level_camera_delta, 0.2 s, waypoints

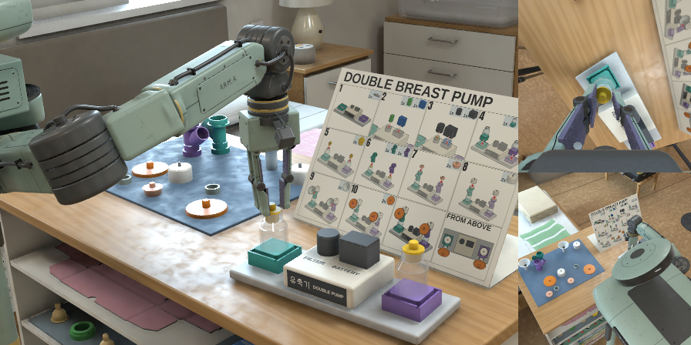R -4 502 1202, 0 100 0, 95 0 32, 26. Base. Camera 634, -2 35 93, 100 5 0

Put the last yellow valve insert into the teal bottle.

R495480513500500501504 B500500500
